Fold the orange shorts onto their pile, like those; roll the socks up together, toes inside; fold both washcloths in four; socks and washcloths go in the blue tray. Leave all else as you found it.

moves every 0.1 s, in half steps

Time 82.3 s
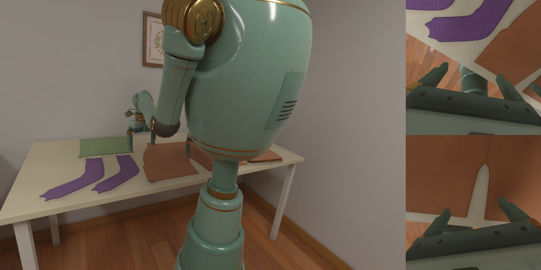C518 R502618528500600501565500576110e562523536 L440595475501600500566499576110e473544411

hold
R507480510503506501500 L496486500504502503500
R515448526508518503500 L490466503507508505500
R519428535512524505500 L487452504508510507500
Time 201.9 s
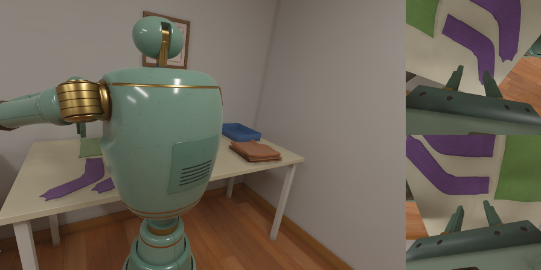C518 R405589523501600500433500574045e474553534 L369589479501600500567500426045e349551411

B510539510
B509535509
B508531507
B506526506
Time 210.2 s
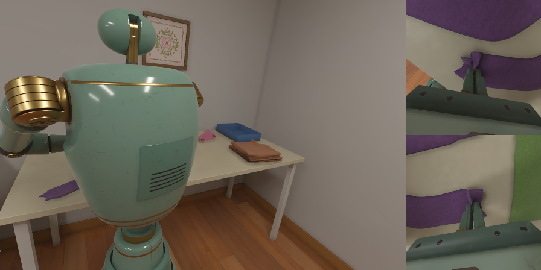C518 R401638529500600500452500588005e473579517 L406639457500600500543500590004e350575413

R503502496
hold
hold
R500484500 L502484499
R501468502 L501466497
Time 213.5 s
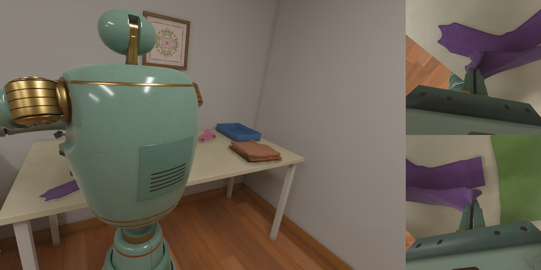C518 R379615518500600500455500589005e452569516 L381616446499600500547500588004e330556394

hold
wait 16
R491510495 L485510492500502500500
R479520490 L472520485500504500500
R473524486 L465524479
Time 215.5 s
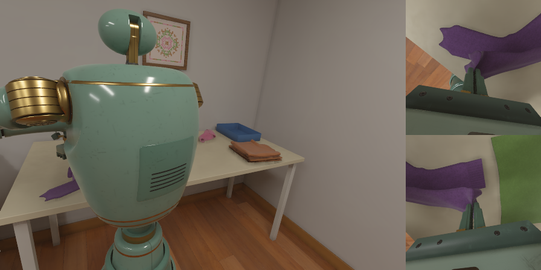C518 R377618517500600500455500589005e449569514 L378618444499600500548500588004e330557390

R475522486 L466524481500502500500
R479522488 L467522483500504500500e499514456
R477524489 L469524482
R476528487 L470528484500502500500
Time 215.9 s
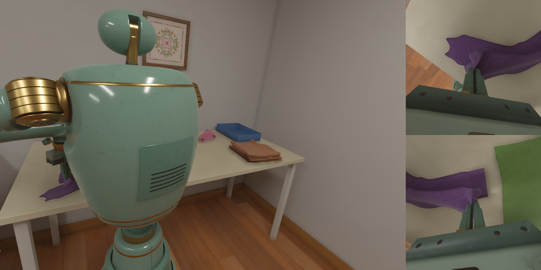C518 R373622514500600500455500589005e444570510 L372622441500600500550500587004e330560381

R479530488 L471534487
R479532490 L477534489500502500500
R481532489 L478534491500504500500
R490528489 L487530497
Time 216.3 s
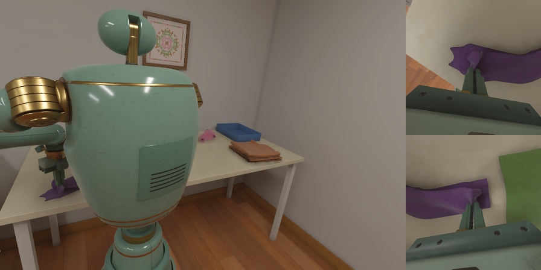C518 R367630512500600500455500589005e439570504 L365631438500600500552500586004e330562376

R500526491 L499528503
R505524493 L506526508
R505524493500500500503 L506524508501500502505
R501514497 L503514501
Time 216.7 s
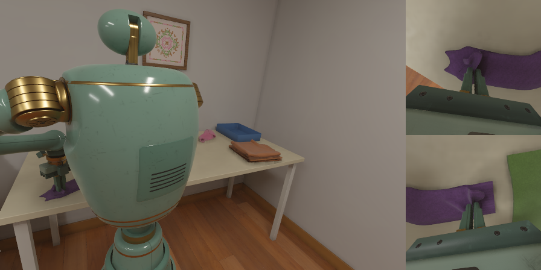C518 R367636510500600500455500589006e439572502 L365637439500600500552500585007e332566377

R498504501500500500507 L498504496500500500505
R497500504 L497500495
R498500505500500500507 L497500495500500500507
R498500505 L497500495
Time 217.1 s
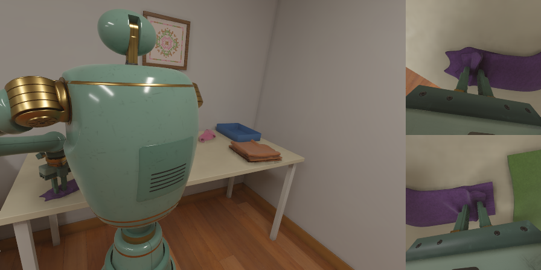C518 R367637511500600500455500589020e438572502 L365638438500600500552500585019e332566376

R497500504501500502506 L497500495500500500506
R498498505 L497500495
R498500505500500500506 L497500495500500500507
R496500506 L497500495
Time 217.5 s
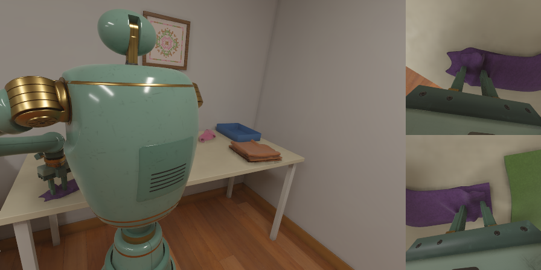C518 R366637512500600500455500589032e437571502 L364638437500600500552500585032e332565374

R497496504500500500504 L497496495
R499482503 L498482496
R501468502500502500504 L501466497500500500504
R501460502 L502458499
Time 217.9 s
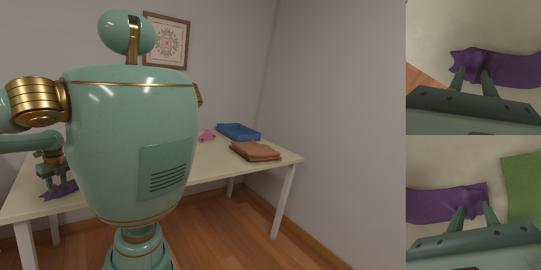C518 R366633513500600500455500589040e437570503 L364634436500600500552500585036e331563373

R500462500500500500504 L501456502
R500472500 L499454507500504500500
R499482503500500500504 L497450513500510500504
R498484505 L496450515498512501500
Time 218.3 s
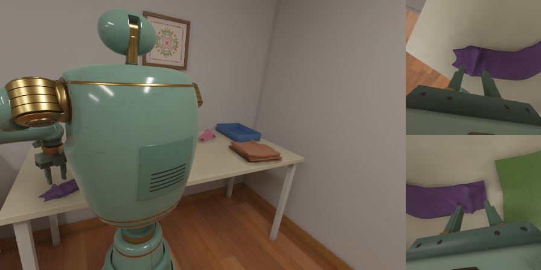C518 R366627513500600500455500590048e438569504 L363624438500600500555500583040e329558375

R498484505500500500504 L499448516498512501500
R497486504 L499448516500510500500
R499486503500500500503 L497448517500510500505
R499484503 L497450517500512500500
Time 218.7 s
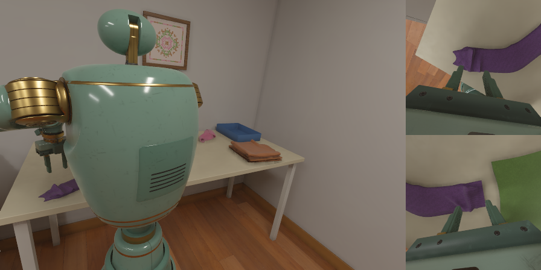C518 R365624514500600500455500590055e437568505 L363614441500600500561500579045e326552379

R500486504 L498452514500512500500
R499492503 L499470507
L499490503
hold
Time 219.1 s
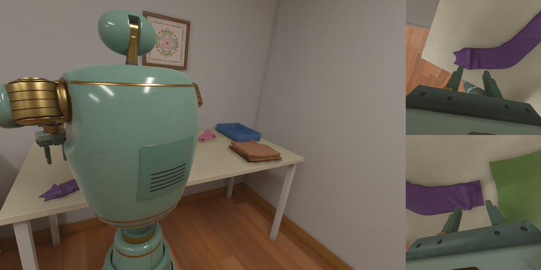C518 R365622514500600500455500590055e437567505 L362606443500600500566500575045e325548381

hold
R502516495497500499500
R503532492494500496500
R504540489494500496500
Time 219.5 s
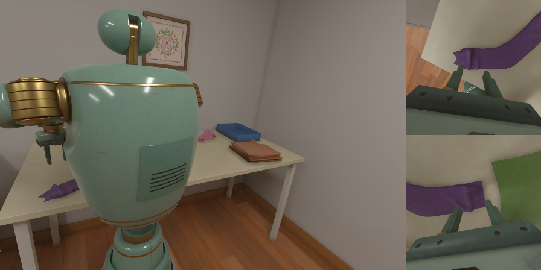C518 R365625514500600498455502590055e436567504 L362606444500600500566500575045e325548381

R504538489496500497500
R504530494497500499500
R501524497
R500520500
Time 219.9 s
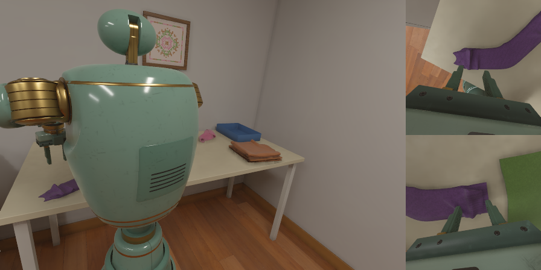C518 R365633512502600495456505589055e435568501 L362606444500600500566500575045e325548381

R500520500
R500520500
R500518500
R502510499
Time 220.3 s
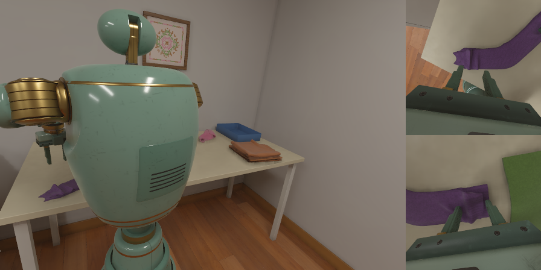C518 R365637512502600495456505589054e434569499 L362606444500600500566500575045e325548381

R502504499
hold
hold
hold
R503504496499500498495
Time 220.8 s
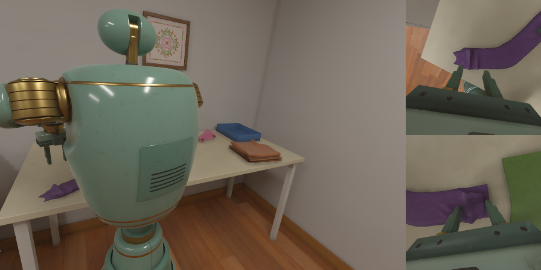C518 R365637512502600496456505589055e434569499 L362606443500600500566500575045e325548381

R505504496499500498490
R505504496
R505504496497500499494
R504504494
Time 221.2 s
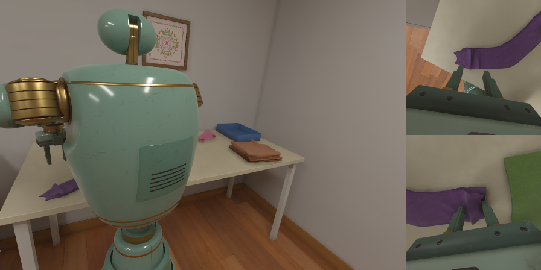C518 R365637512502600496455505589039e434569499 L362606444500600500566500575045e325548381

R505504493500500500495
hold
R505504496499500498495
R505504496
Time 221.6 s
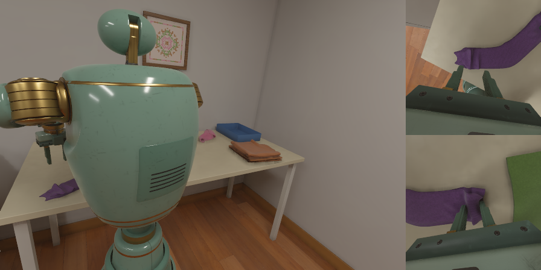C518 R366637511502600496455505589029e435570500 L362606444500600500566500575045e325548381

R506504495497500499495
R506504495
R505504496500500500495
R505504496
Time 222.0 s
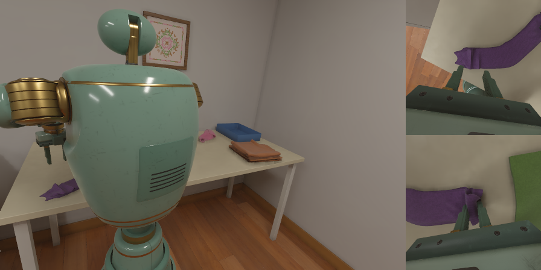C518 R366637510502600495455505589019e436571500 L362606444500600500566500575045e325548381

R505502496500500500495
R505502496
R505504496499500498495
R506502495
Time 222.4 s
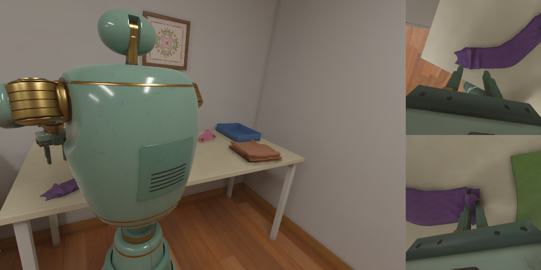C518 R367637510502600496455505589011e436571500 L362606444500600500566500575045e325548381

R505502493500500500496
hold
R505502496500500500495
R505502496499500498495
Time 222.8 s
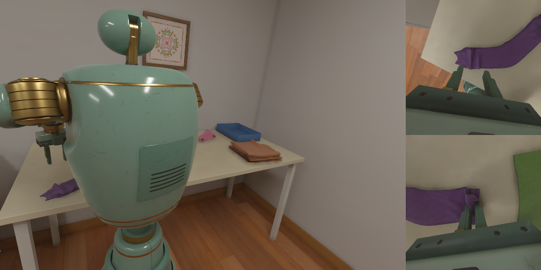C518 R367637509502600496455505589008e437572500 L362606444500600500566500575045e325548381

R505502496
hold
hold
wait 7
L504500498499498498500
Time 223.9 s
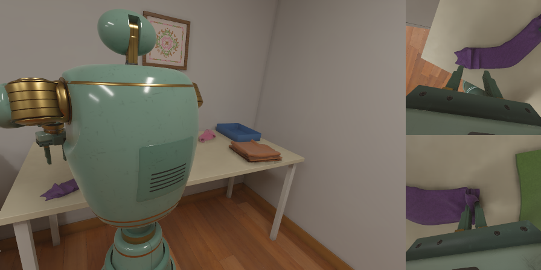C518 R368637508503600495455505589008e437572500 L362606444500600500566500575045e325548381

L513504494500494491500
L524508490500486482500
L534510488501478475500e501504475
L545508487503470465500e500502464
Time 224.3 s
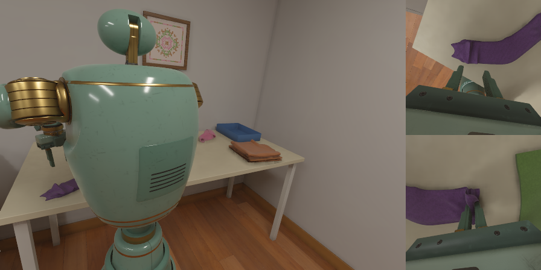C518 R368637508503600495455505589008e437572500 L366607442509600500559494580045e326549378

L553504490504464458500e501504457
L555498493504456454500e503506452
L554490500506450448500e506502444
L547482510507444445500e506498439
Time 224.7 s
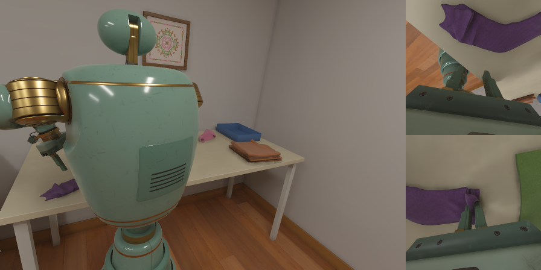C518 R368637508503600495455505589008e437572500 L379607441542590513522476594045e326550368

L536472518508438445500e509498437
L519464526508432445500e513498431
L500460531509432446500e515494435
L481458534510430448500e516488437
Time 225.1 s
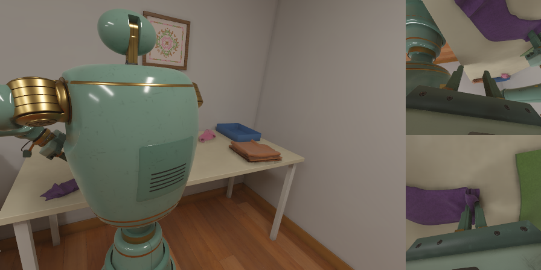C518 R368637508503600495455505589008e437572500 L383600446560567544465473590045e329549354

L460460533510430453500e517486440
L444464527511432459500e519486444
L434468519509436464500e517484449
L429472510509440469500e516480456
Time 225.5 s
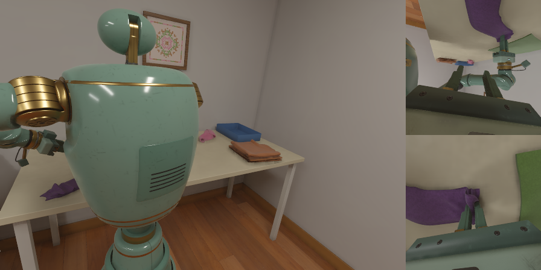C518 R368637508503600495455505589008e437572500 L371593452547545576420486558045e332546343

L431480505508448476500
L439486499506456481500
L451490495506466486500
L464492495505476491500
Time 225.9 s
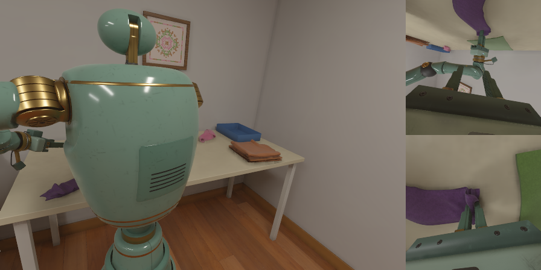C518 R368637508503600495455505589008e437572500 L359590452527536589405497530045e335542336

L480496496502488495500
L493496499
hold
hold
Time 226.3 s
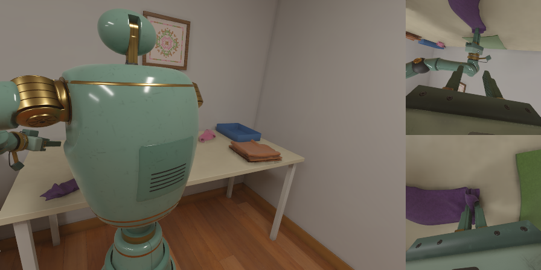C518 R368637508503600495455505589008e437572500 L355589451521534592403500522045e336542335

R502500499
R502480495501498502500
R503460492504494503500 L503500501500498500500
R503448492505494502500
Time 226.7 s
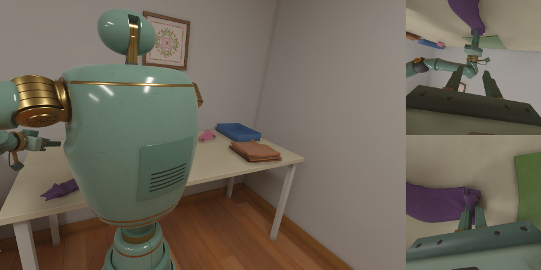C518 R368633507502600497453504588008e439573502 L355589451521534592402500522045e336542335

R502446490504494503500
R502446490504494503500
R502448490505492502500
R501448488506490504500
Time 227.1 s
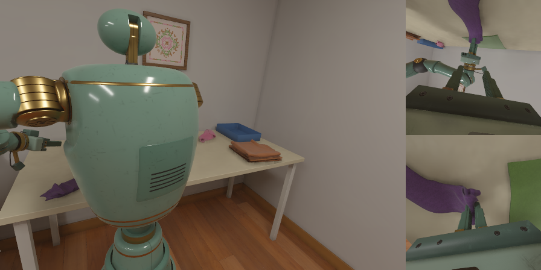C518 R368622505499600500449499586008e441571505 L355589452520534592402500521045e335541335

R500448487511490508500 L499500498
R497446486513488509500
R497448486513488509500
R498448483512488510500
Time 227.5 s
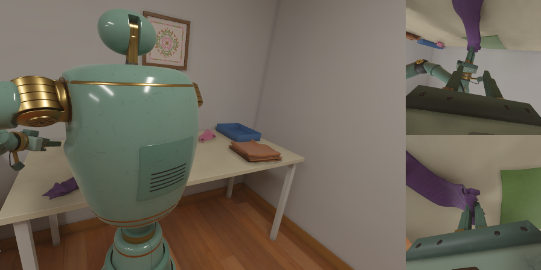C518 R368610502492599509443488581008e442569508 L355589451520534592402500521045e335541335

R499448485512488510500
R499446485512488510500
R499448485512488510500
R497448484513488509500
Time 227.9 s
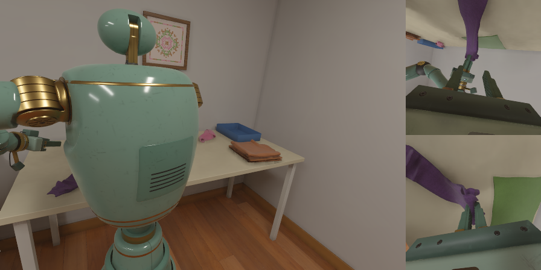C518 R367600499484598516438478575008e443566511 L355589451520534592402500522045e335541335

R497448486513488509500
R497446484512488512500
R498446483512488512500e494482505
R499446485512488510500e491480504
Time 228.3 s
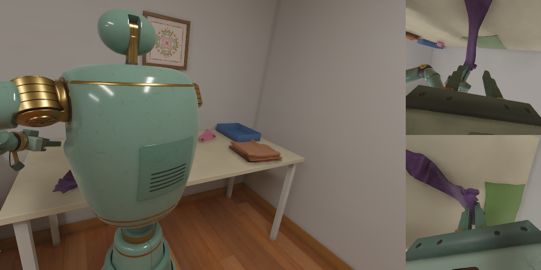C518 R367587495474593524434464566008e441561513 L355589452520534592402500522045e335541335

R499446485512488510500e490476507
R499448485512490510500e492474506
R500450482510492511500
R500450482507492510500
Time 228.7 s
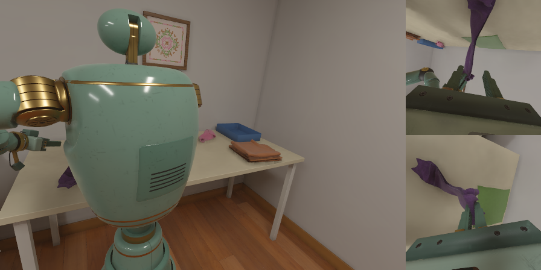C518 R366577492465589529432455558008e440555515 L355589452520534592402500521045e335541335

R501452484507490510500
R501450484505490511500
R501450484505490511500
R502450481508490512500
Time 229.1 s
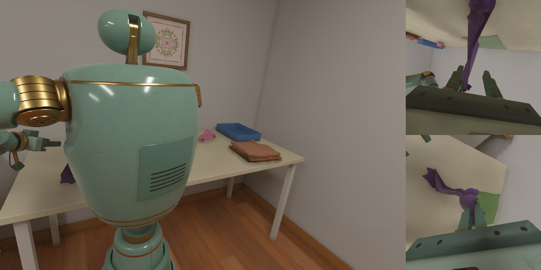C518 R366566488456585530432447551008e438549516 L355589452520534592402500521045e335541335

R502450481508492512500e496458511
R501450484507492510500e495456509
R501450484507490510500
R502450481507490510500
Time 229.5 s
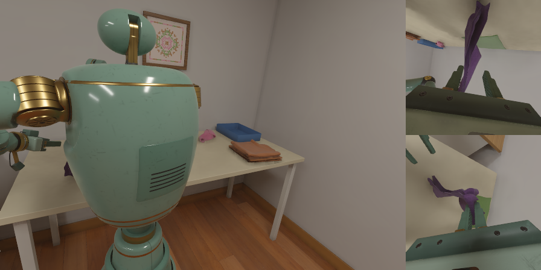C518 R367554484447578532434438542008e437541518 L355589452520534592402500522045e335541335

R502448481506492513500
R500448482506492513500
R501450484507490510500
R502450481507490510500e490478494
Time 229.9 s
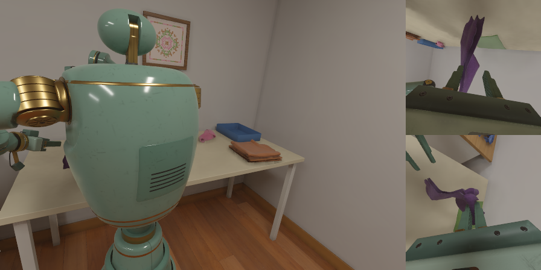C518 R367543480438572532437431535008e436534518 L355589451520534592402500521045e335541335

R502448481508490512500
R502450481508492512500
R501450484508492512500
R501450488506494513500
